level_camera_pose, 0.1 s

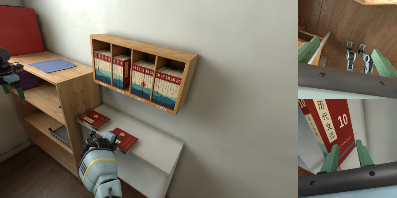R -93 618 549, 42 52 74, 26 -85 45, 36. L -680 463 669, 0 100 0, 93 0 -36, 110. Base. Camera 685, 6 52 85, 99 -12 0
R477654387542552574526415545036 L330616417500600500593500464110 B500500500

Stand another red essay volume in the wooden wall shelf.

R478658378546535582517406530036
